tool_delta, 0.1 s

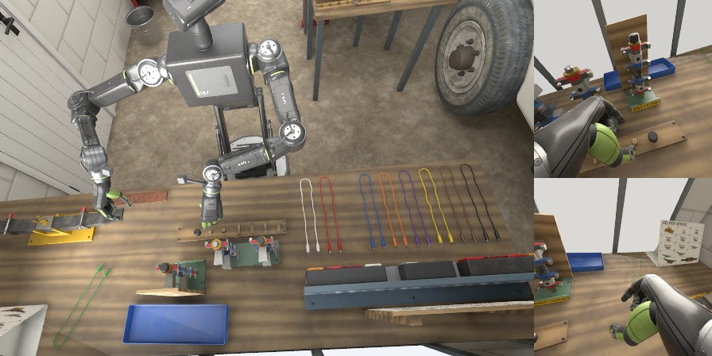R -643 959 319, 37 90 -24, -53 -1 -85, 27, tips 15 17 124, 15 76 125, 6 44 74, -10 40 66, -21 39 60. L -349 1025 297, -39 92 -7, -15 1 99, 27, tips 16 -18 124, 15 -76 126, 6 -44 74, -10 -40 66, -21 -39 59. Base. Camera 1167, -10 91 41, 99 11 0

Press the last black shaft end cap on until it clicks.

R500500500500500500501t500500500i500500500m500500501r500500500l501500500 L513498550493499515499t500500500i500500500m500500499r500500500l500500500 B500500500
